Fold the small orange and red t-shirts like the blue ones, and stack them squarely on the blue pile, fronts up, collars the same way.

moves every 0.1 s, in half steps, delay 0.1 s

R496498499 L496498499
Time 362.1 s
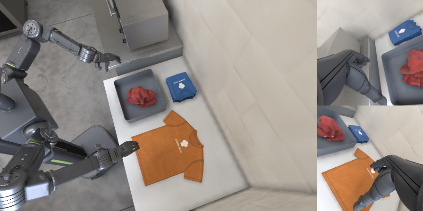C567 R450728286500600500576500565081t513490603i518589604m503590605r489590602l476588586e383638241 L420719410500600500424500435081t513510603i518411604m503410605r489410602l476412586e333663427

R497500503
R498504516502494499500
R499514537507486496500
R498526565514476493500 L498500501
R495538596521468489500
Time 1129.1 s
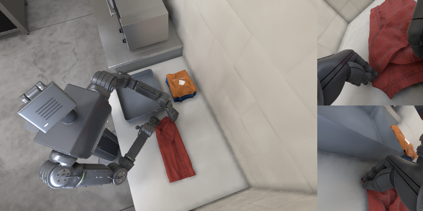C567 R476798342500600500531500595000t512530606i520541605m503542606r490538602l476540592e433743257 L511797351500600500430500572000t512461605i520461604m505463605r489462602l477460592e430740399

hold
Lt503479490
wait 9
L497500497
L497496497
L496490499
L498484500
hold
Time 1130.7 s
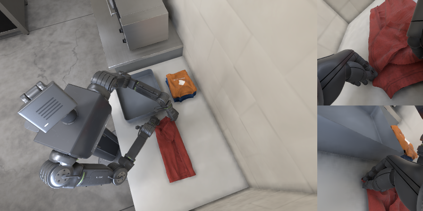C567 R477798342500600500531500595000t512531606i519542606m502542606r490538602l476540592e433743257 L510797350500600500430500572000t513459604i520461605m505462605r489462602l477460592e430740400

hold
L499494498
hold
hold
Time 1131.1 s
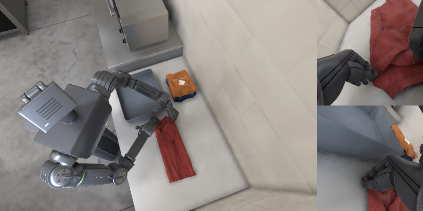C567 R477798342500600500531500595000t512531606i519542606m502542606r490538602l476540592e433743257 L510795350500600500430500572000t513459604i520461605m505462605r489462602l477460592e430739400

L498498500
hold
L498494500t502485493i497507496m499503497r500496500l498496501
L498488500500498500500t500504499i498494500m498490500r498484502l497488502
L500482500500490500500t499523500i500479502m499481501r499480501l499479501
L500480498502482500500t500528501i502479502m499476502r500482500l501480499
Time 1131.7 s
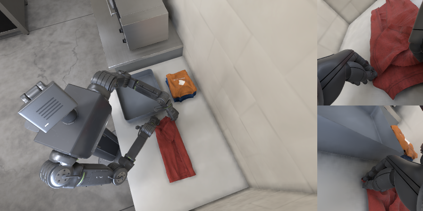C567 R477798342500600500531500595000t512531606i519542606m502542606r490538602l476540592e433743257 L510794350500600500430500571000t512458603i519459605m504460605r489457603l475456593e430739400

L503482497502474500500i502482501m499482501r501490499
L503484497502472500500i499491500m500491500r501492499l501493499
L505488497501470502500i498496499m500497499l501496499
L505492497501468502500
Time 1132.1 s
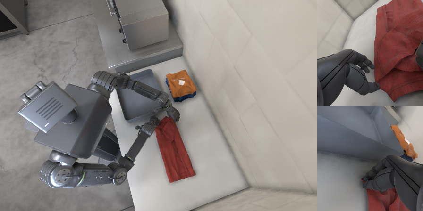C567 R477798342500600500531500595000t512531606i519542606m502542606r490538602l476540592e433743257 L511792350499600501423499563035t512484604i520437606m503437606r489439603l476436592e428741398

L505496497501468502500t501500500i499500499m501500499e484524457
L503498495502468500500
L503498497502470500500
L503500497502470500500
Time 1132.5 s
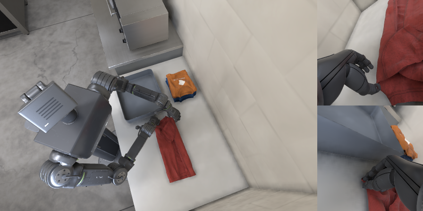C567 R477798342500600500531500595000t512531606i519542606m502542606r490538602l476540592e433743257 L512791350498600501413498549037t512486604i518436605m504436605r489436602l477434591e425744392

L503502497501474502500
L501502496501478502500
L500502498502484500500
L499502498500490500500
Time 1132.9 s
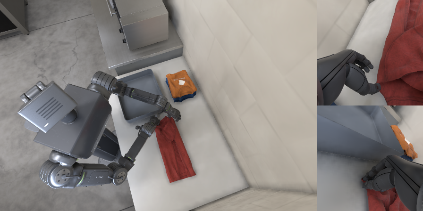C567 R477798342500600500531500595000t512531606i519542606m502542606r490538602l476540592e433742257 L512791350497600501406496535037t513485604i518436605m504436605r489436602l477434591e423748385

hold
hold
L498498500
hold
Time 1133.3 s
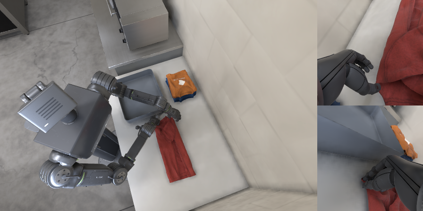C567 R477798342500600500531500595000t512531606i519542606m502542606r490538602l476540592e433742257 L513792350497600501405497532037t513485604i518436605m504436605r489436602l477434591e423748384

L498498500
L498502500
L498506500
L498514500
L496520499
L496524501
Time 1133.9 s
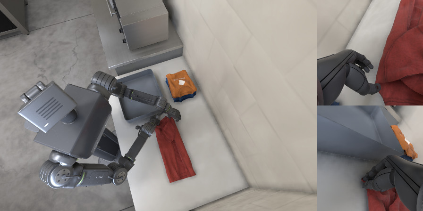C567 R477798342500600500531500595000t512531606i519542606m502542606r490538602l476540592e433742257 L513793350497600501405497532037t513485604i518436605m504436605r489436602l477434591e423748384

L496526501500500498500
L498524501
L498520500
L498512500
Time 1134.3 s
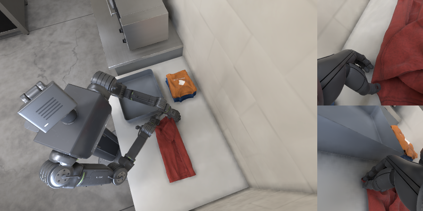C567 R477798342500600500531500595000t512531606i519542606m502542606r490538602l476540592e433742257 L512797350497600501405497532037t513485604i518436605m504436605r489436602l477434591e422748384

hold
hold
Rm502491496
hold
hold
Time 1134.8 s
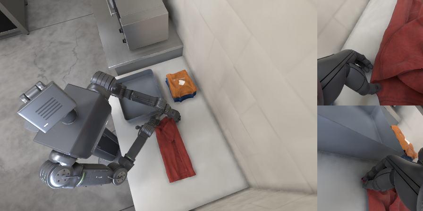C567 R477798342500600500531500595000t512531606i519542606m503542606r490538602l476540592e433742257 L512798350498600501405498532037t513485604i518436605m504436605r489436602l477434591e422748384

hold
Lt500496500i500503500m500503500r500504500l500505500
Lt500495500i500504500m500504500r500506500l500506500
Lm500504500l500506500
Lt500496500i500504500m500504500r500506500l500506500
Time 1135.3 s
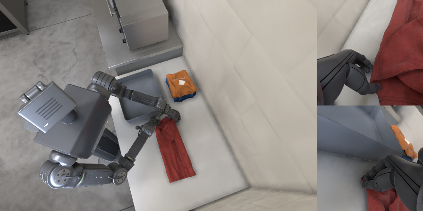C567 R477798342500600500531500595000t513531606i519542606m505543606r490538602l476540592e433742257 L513798350498600501405498532034t513484604i518437605m504439605r489439602l477438591e422748384

Lt500496500i500504500m500504500r500506500l500505500
Lt500496500i500504500m500504500r500506500l500505500
Lt500495500i500504500m500504500r500506500l500504500
Lt500495500i500504500m500504500r500506500l500505500
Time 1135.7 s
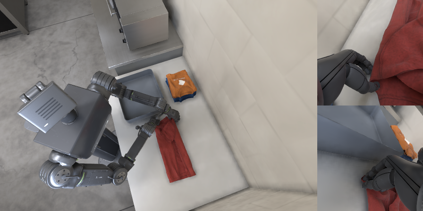C567 R477798342500600500531500595000t513531606i519542606m505543606r490538602l476540592e433742257 L512798350498600501405497532026t512481605i518441605m504444605r489447602l477445591e422748384

Lt500495500i500504500m500504500r500506500l500504500
Lt500494500i500504500m500504500r500506500l500504500
Lt501494500i500504500m500504500r500506500l500504500
Lt501493499i500505500m500504500r500506499l500504500
